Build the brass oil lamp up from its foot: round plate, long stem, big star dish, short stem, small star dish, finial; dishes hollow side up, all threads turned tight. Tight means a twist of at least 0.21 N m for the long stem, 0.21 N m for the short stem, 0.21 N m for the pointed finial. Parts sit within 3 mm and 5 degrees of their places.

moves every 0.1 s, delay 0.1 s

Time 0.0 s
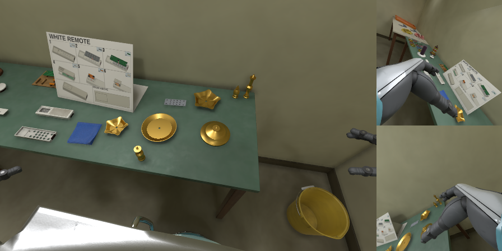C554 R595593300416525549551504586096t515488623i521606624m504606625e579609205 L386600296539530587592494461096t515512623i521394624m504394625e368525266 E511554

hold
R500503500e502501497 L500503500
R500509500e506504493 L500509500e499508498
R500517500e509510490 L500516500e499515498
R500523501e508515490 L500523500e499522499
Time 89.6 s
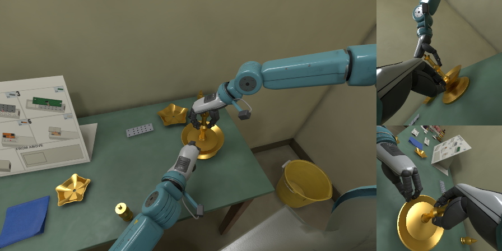C549 R511615351500600500403500524021t509527623i522562624m504563625e596541320 L504628331522574563475567430000t514459624i521449625m504446627e443612226 E472549

hold
Rt499519493m501487494
Rt489509498i500486495m501489497
Rt490503500
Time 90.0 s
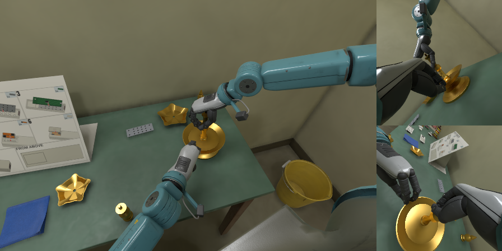C549 R510615351499600500404499528000t529551615i520556622m504558623e596541320 L505628331523574563475567430000t514459624i521449625m504444627e443612226 E472549

R503500500t491500501i500491497m500494498 Lt501501500i500501500m501505498
Rt490487505i500504500m500505500 Lt501507501i500493501m500497499
R504501500t491472508i500517503m500515501 Lt501514501i501483502m500490499
Rt490470507i500522502m500520501 Lt500515500i501484500
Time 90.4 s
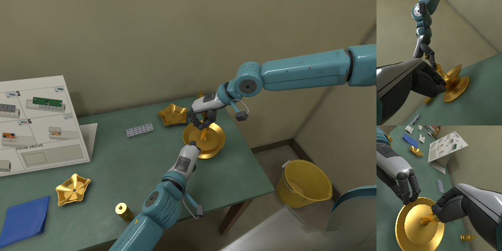C549 R510615351499600500404499528000t528550617i521555623m504558624e596541320 L504629331523574563475567430001t515461624i522447626m504443627e443612226 E472549

Rt488467506i500518502 L500501501i499487499m500490498
Rt487469502i500509500m500508500 Lt500505500i499495499m500494499
Rt487476500m500503500 Lm500497499
Rt492487499
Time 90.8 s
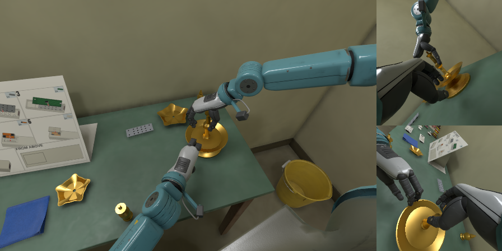C549 R511615351499600500404499528046t517516624i521577626m504577625e596541320 L504629331522575563475567430029t515475624i521430625m504431625e443612226 E472549

Rt501504500
Rt505510501
Rt505510501
hold
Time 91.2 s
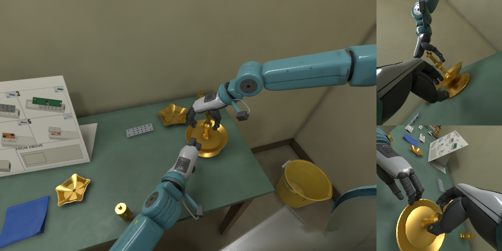C549 R511615351500600500404500528053t513510624i521578625m504578625e596541320 L504629331522575563475567430030t515476624i521430626m504431625e443612226 E472549

hold
hold
hold
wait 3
R500493500 L498495496
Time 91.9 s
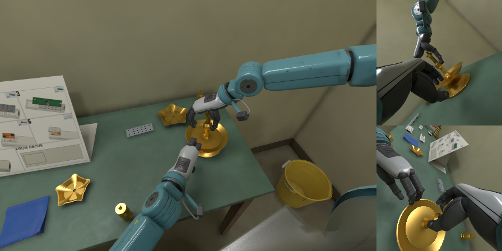C549 R511615351500600500404500528048t515515625i521578625m504578625e596541320 L504629331522575563475567430030t515476624i521430626m504431625e443612226 E472549

R500480500 L496487489
R500466500 L493481481
R500458500 L491479474
R500455500e506485495 L487479470499502502500t500505500i500495500m500495500
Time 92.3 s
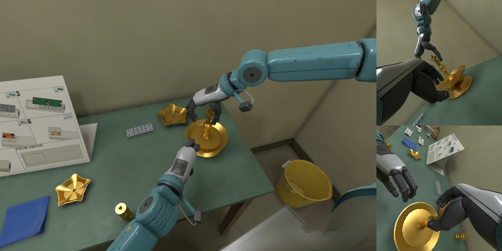C549 R511605351500600500404500528048t515515625i521578625m504578625e598539319 L502623325522575563475567430030t515475624i521430626m504431625e439612224 E472549

R500454500 L481479470497506506500t500508500i500492500m500492500
R491461506501502500500t500505500i500495500m500495500 L477480475496510510500
R476477515502504500500t500510500i500489500m500489500 L477484481494512512500i500497500
R467494522503507500500t500511500i500488500m500488500 L477489486493514512500
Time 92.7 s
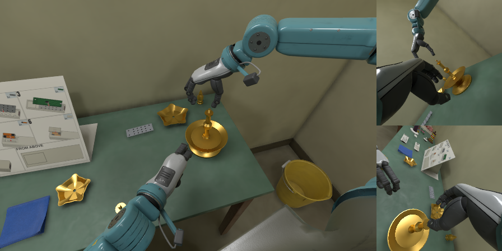C549 R508588353499600501405499530043t515517625i521575625m504576625e599534318 L494615313520579558462561430044t515482624i521423626m504423625e423610222 E472549

R466510523505512502500t500503500i500498500m500499500 L477493487492515512500
R472519519507515504500t501512497i500493498m500496499 L477495487492515511500
R479523513508516506500t500504500i500498500m500498500 L478496487492514511500
R485524509509517506500t500507498i500495499m500497499 L478498488492515511500
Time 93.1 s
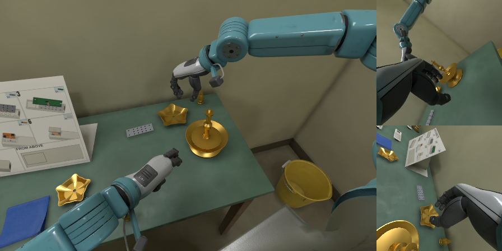C549 R495592362497600509411494546023t516529624i521565624m504568625e587532325 L484612306517588544438545435045t515483624i521423626m504423625e403596230 E472549

R488524506509517506500t501515495i499490497m500494498 L478499488492515510500
R491523506508517507500t500501500i500499500m500499500e490520505 L478499488492515509500e471455511
R492524505508517507500t500505499i500497500m500498500e488522505 L478499488492516508500
R493524504508518506500t499490503i501506502m500502501 L478500488491516508500
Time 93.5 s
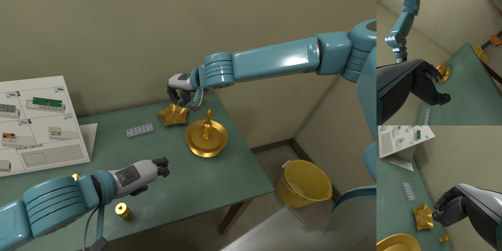C549 R491602365493597522427480565010t516536622i521560624m504564624e583539328 L475612300512594531420527447045t515483624i521423626m504423625e389578235 E472549

R492523503508517507500i500505501 L478500488491516508500
R493523504509517507500m500502501 L477500488491516507500
R494523504509517506500 L478499488491516506500
R494523503508517506500 L478499487491516506500
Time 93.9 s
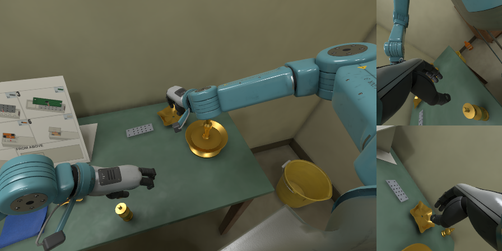C549 R487612367491593535448465578021t515529624i521565625m504565625e576551330 L465612294507598517407512465045t515483624i521423626m504423625e382562237 E472549

R494523504508517507500e474527500 L479500487490516506500
R495524503508517507500e473527498 L481500488491515505500
R495524502508517508500e473528496 L485499491493512503500
R497521501507514508500 L490499494495508502500
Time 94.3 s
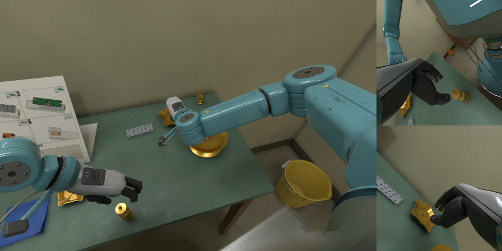C549 R485622369493588548473452583022t515528624i521566625m504566625e565563330 L456612289501600504401502486045t515483624i521423626m504423625e380556237 E472549

R499517500506511506500 L495500497497504501500
R501511500504507504500
R500506500502504502500
R500502500
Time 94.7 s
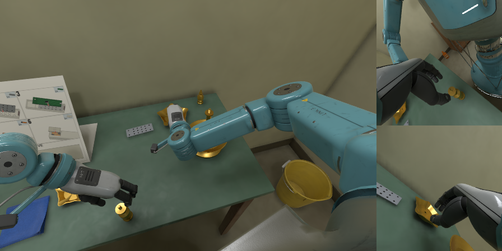C549 R485628369493583555489444582022t515528624i521566625m504566625e558572327 L454612287500600500400500491045t515483624i521423626m504423625e380555238 E472549

hold
L500500499
hold
hold
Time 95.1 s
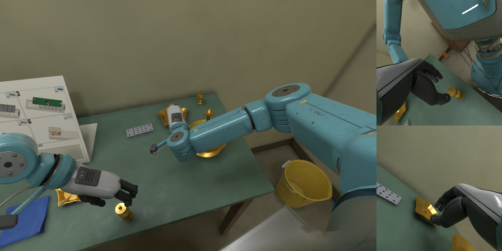C549 R485628369493583555490444582022t515528624i521566625m504566625e557572327 L454612287500600500400500491045t515483624i521423626m504423625e380555238 E472549

L501511500
R500501501 L502522499
R500508505 L501527499
R500516509 L500527500
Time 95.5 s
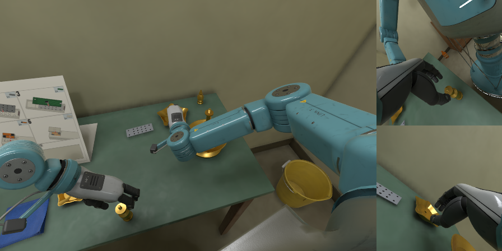C549 R485629370493583555490444582022t515528624i521566625m504566625e557572327 L454618287500600500400500491045t515483624i521423626m504423625e381558238 E472549

R500518510 L500527500
R499516510 L501526499
R499514509 L500523500
R499513508t500503500i500498500m500497500e493503498 L500519500t500496500i500503500m500503500
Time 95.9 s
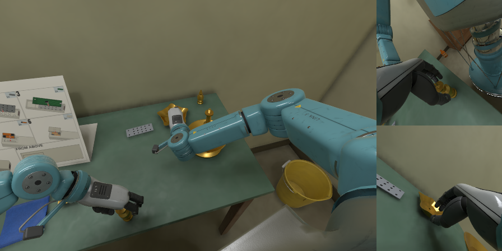C549 R484636374494583555490444582022t515528624i521566625m504566625e555575326 L455629287500600500400500491045t515483624i521423626m504423625e383564237 E472549

R500510504t500505500i500496500m500495500 L500512500t500494500i500506500m500505500
R499505500m500495500 Lt500494500i500506500
Rt500504500i500496500m500495500 Lt500495500i500506500m500505500
Rt500503500i500496500m500495500 Lt500496500i500506500m500505500
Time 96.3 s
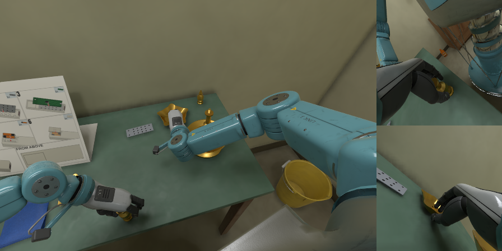C549 R484639376493583555490444582013t515533624i521562625m504561625e553577325 L454634287500600500400500491035t515478624i521429626m504427625e384567237 E472549

Rt500503500i500496500m500495500 Lt500499500i500506500m500505500
Rt500504500i500496500m500495500 Lt500501500i500506500m500505500
Ri500496500m500495500 Li500506500m500505500
Rt500499500i500495500m500495500 Li500506500m500505500
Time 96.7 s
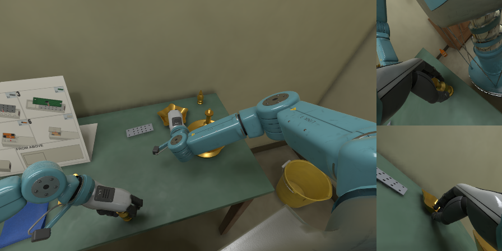C549 R484639376493583555490444582004t515536624i521557625m504555626e553577325 L454634287500600500400500491027t515477625i521436626m504434625e384567237 E472549

Ri500495500m500499499 Li500501499m500505500
Ri500495500m500500499 Lm500505500
Rt501512497i500495498m500495498 Lt500497500i500502500m501500500
Rt502523492i499489494m501491496 Lt501486497i499510498m501502498
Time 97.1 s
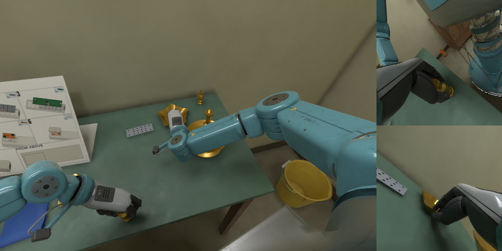C549 R484639376493583556490444582003t515535624i521552626m504554625e553577325 L455633287500600500400500491026t515479625i521438625m504438626e384567237 E472549

Rt503529487i499484491m501489495 Lt501479495i499514496m500504498
Rm501489494 Lt502478494i499514495m500506497
Ri500484492m500488494 Lt502478494i499515495m500507498
Rt504527487
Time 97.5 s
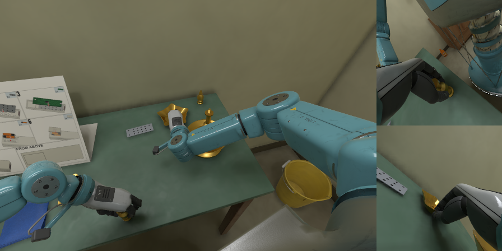C549 R484639376493583555490444582000t514539624i517551624m504552625e553577325 L454634287500600500400500491022t515476624i521440626m504438625e384567237 E472549

hold
R501499500 L500499500i499514494
R500493500505499501500 L500489500
R500484500511499502500 L499477499
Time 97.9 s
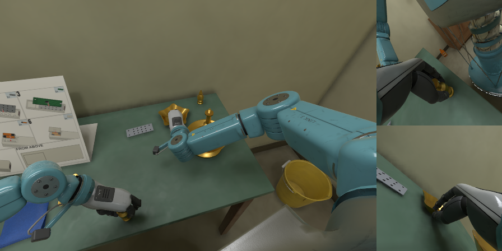C549 R484639376493582556489443582000t515538624i522551624m501551625e553577325 L454633287500600500400500491022t515476624i521440626m504438625e384567237 E472549

R499478499515499502500 L492472495501499500500t503475493i499516494m501507497e489482492
R499475499517498503500 L483472491502497499500t503474491i499517493m501508496
R498473499518498503500 L470477485504493498500t503471490i499519492
R498472500519498503500e497498501 L459482482506490496500t503470490i499520492m500509496
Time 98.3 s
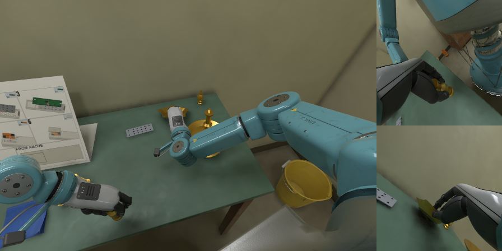C549 R484629376489568573490427567000t516540623i522553625m501552626e554577324 L449622284501600502401501488022t515476624i521440625m504438625e379561233 E472549

R497471498519497503500t502525489i497481491m504488493e496497502 L456482483506487494500
R496471496518496504500e498497502 L457479487506485493500
R491475489514492503500e501496502 L460477491506484493500
R485477481509487502500e504492504 L462476493505484493500
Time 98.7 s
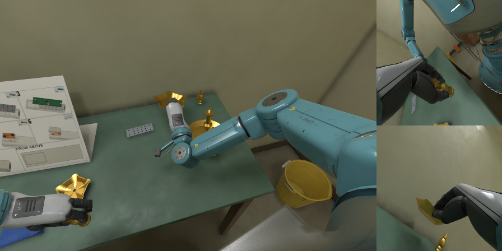C549 R482616375482546587491411546000t516540623i521554625m506552626e553576325 L431613278508599513406512469021t515476624i521440626m504438625e372555209 E472549

R480480474505483501500e506490505 L463477493505484493500
R478483471502482501500e506489505 L463477493505483492500
R477484470501481500500e505488505 L464477494505483492500
R477483469500481500500e503487506 L464478494505484492500
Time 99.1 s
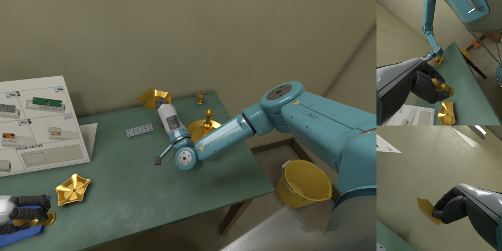C549 R472608364460541582482409537000t516540623i520553625m506552626e556572327 L416603276515596523418525448021t515476624i521440626m504438625e372549189 E472549

R477484469500481500500e502487506 L464481494505484492500
R476484470500481501500e500488505 L465484494505484492500
R476483470501480501500e499487504 L467493495504485490500
R476483470501480500500e497486505 L470502497504486489500
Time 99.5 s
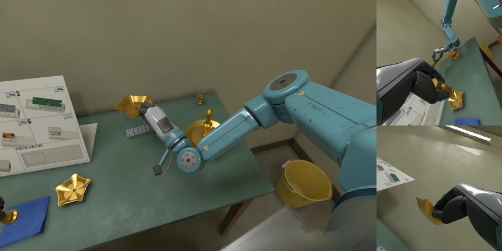C549 R461601350439541567473409531000t516540623i520553625m506552626e556567329 L401596274520592534436539433021t515476624i521440626m504438625e375543176 E472549

R476484470500481500500e496487505 L476510499504489491500
R476484470500481500500e494487504 L483515499502492492500
R476483471500480501500e492486504 L491512500501495495500
R476483471500480501500e490486504 L497505500
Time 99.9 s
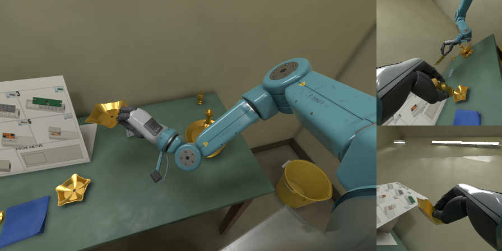C549 R450595337422541548465409521000t516540623i520553625m506552626e555561331 L392600273526587542453549427021t515476624i521440626m504438625e376543173 E472549

R475484470500481500500e488487503 L500501500
R475484470501481500500m499487492e486487502
R476483471501481501500e484487502
R476484472500481501500e484486502
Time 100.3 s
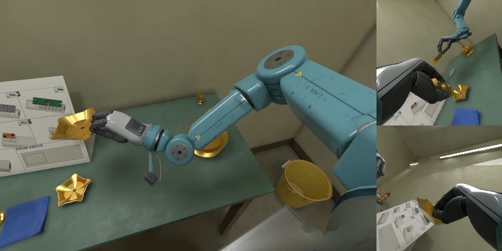C549 R439588323412541524460409510000t515540623i520553625m503552626e550555333 L391601273526587542454550427021t515476624i521440626m504438625e376543173 E472549

R480487477500484500500e485490500 L500499500
R485490483500489500500e488493500
R492493490500493501500e492496500
R497497496 L500499500
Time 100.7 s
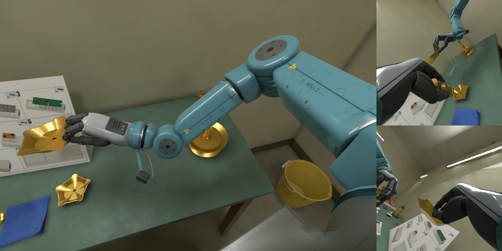C549 R431583313409541505459409502000t515540623i520554625m501551625e543550333 L391601273526587542453550427021t515476624i521440626m504438625e376543173 E472549

hold
R500499499
hold
Rt501524489
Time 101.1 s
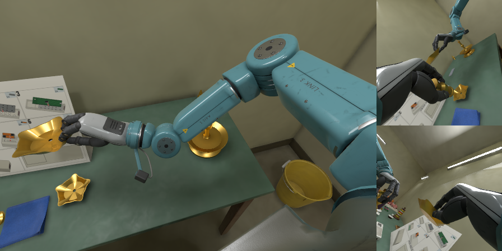C549 R430582313409541504459409501000t515540623i520554625m501551625e542550333 L391601273526587542453550427021t515476624i521440626m504438625e376543173 E472549

hold
B500493493
B499482479
L503499501500500500500 B497469463
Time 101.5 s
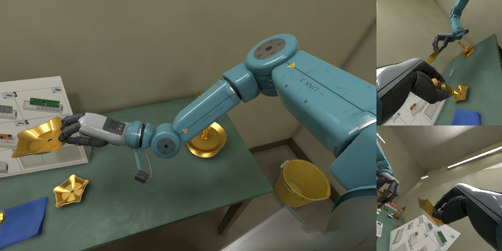C549 R431582313409541504459409501000t515540623i520554625m501551625e542550333 L392601274527587542454550427021t515476624i521440626m504438625e376543172 E472549

B495457450
L502498500 B493448440
L501498500 B493444434
B493443432
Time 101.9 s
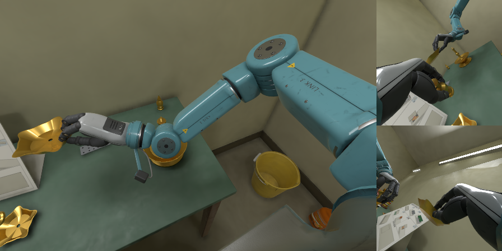C549 R431582313409541504459409502000t515540623i520554625m501551625e537550332 L392601273527587542454550427021t515476624i521440626m504438625e374543168 E472549

Rt500524489i499481490m504487492 B493445434
B493450441
B494459451
B496470464
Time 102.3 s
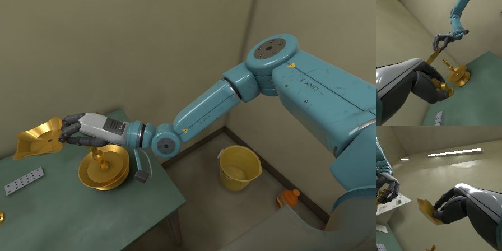C549 R430582312409541504459409502000t515539623i522553625m501551625e537550332 L391601273527587542453550427021t515476624i521440626m504438625e374543169 E472549

B498483479
hold
hold
R494501496500499500500i497482491m504486491 B500500500
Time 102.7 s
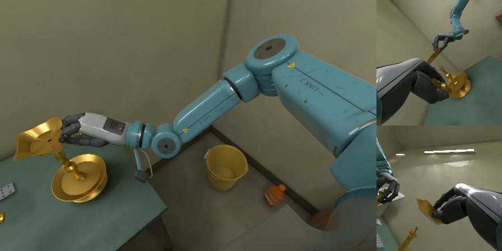C549 R430582312409541504459409502000t515539623i523553625m501551625e542550333 L391601273526587542454550427021t515476624i521440626m504438625e376543173 E472549

R493504496
R496507498500499501500
R498509499 Lt504470490i498520491
R499506499
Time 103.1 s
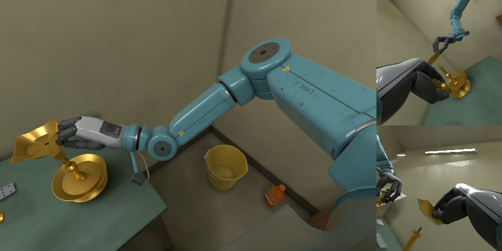C549 R428584311409541502459409501000t514539623i520553625m503551625e540551332 L391601273527587542454550427021t515476624i521440626m504438625e376543173 E472549

R501503500
hold
R500500500
hold
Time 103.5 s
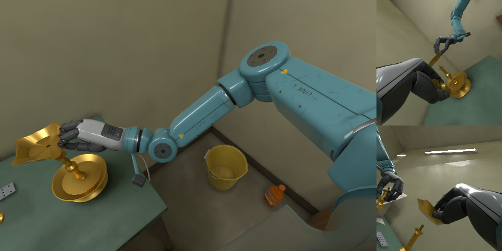C549 R428586311409541502459409501000t514539623i520553625m503551625e540553332 L391601273527587542454550427022t516476625i518440625m503439625e376543173 E472549

hold
R501504500502500501500
R502508500504500501500 Lt501470489
R502510500504500501500
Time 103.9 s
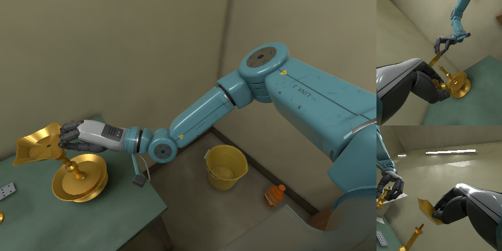C549 R428587311409540503460408499000t514539623i520553625m503551625e540553332 L391601273527587542454550427022t516476625i517440625m503439625e376543173 E472549

R502509501504500502500
R501506501
Re497499500 Lt500470490i503521491
hold
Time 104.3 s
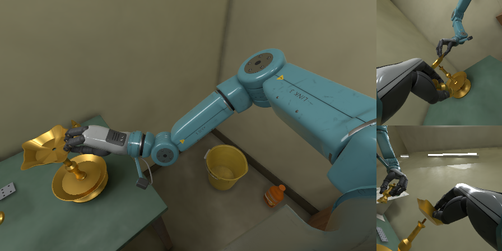C549 R429591312408539505461408495000t514539623i520553625m503551625e539556331 L391601273527587542454550427022t516476624i518440625m503439625e376543173 E472549

hold
Li495513494
Lt505471490i494509496m501512495
hold
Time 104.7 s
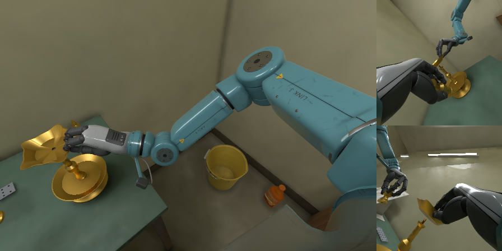C549 R429590312408539505461408495000t514539623i520553625m503551625e539555331 L391601273527587542454550427019t511474624i524445624m503436626e376543173 E472549

Lt507472491i498513494m501513494
R501501500
R501504500
R501507500
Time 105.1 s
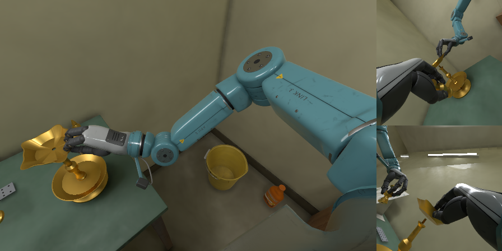C549 R429591312408539505461408495000t514539623i520553625m503551625e539555331 L391601273527587542454550427019t513474624i523444624m503437625e376543173 E472549

R501505499
R502503499e504506499
R501501501e506508499
Rm502485490e505507499
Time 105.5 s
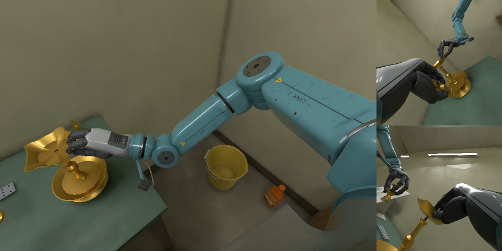C549 R429593312408539505461408495000t514539623i520553625m503551625e539557331 L391601273527587542454550427019t514474624i523444624m503437625e376543173 E472549

R499500501
R498500501
R498500499
R499500498
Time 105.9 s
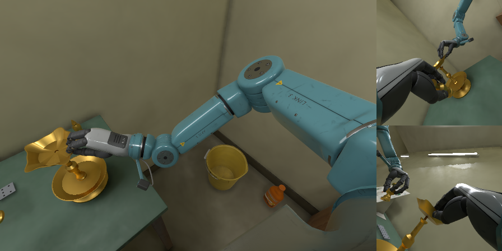C549 R429593312408539505461408495000t515539623i520553625m505551625e540559331 L391601273527587542454550427019t514474624i523444624m503437625e376543173 E472549

R500500498 Lt506472491i497514494
R500500498
R501500498
R502501499
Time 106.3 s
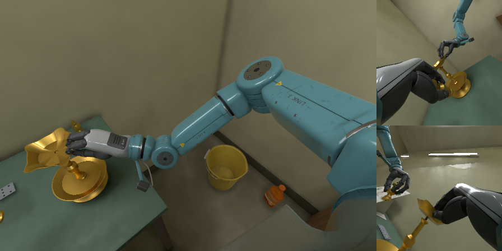C549 R429594311408539505461408495000t515539623i520553625m505551625e540560331 L391601273527587542454550427019t516474624i521443625m503438625e376543173 E472549

R502502501
R500504501
R500506501
R500506500 Lt501472490i499516493
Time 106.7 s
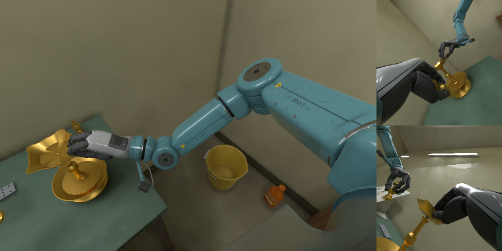C549 R429595312408539505461408495000t515539623i520553625m505551625e540560330 L391601273527587542454550427019t517474624i521443625m503438625e376543173 E472549

R500504500
R500502500
hold
hold
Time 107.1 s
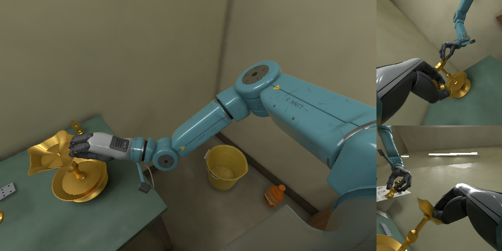C549 R429597312408539505461408495000t515539623i520553625m505551625e539562330 L391601273527587542454550427019t517474624i521443625m503438625e376543173 E472549

hold
R500500500501500500500t500512495i500491496m500492495 L502491503498495498500t499475492i499513495m502510496
R502499500t501500500i500499500m500499500 L503482506495489497500t498478493i499511495
R510496499500500500500t500499500i500501500m500501500 L505475507493485496500t498480494i499510496m501509496
R520493498t500499500i500502500m500501500 L505473508493484495500t499481495
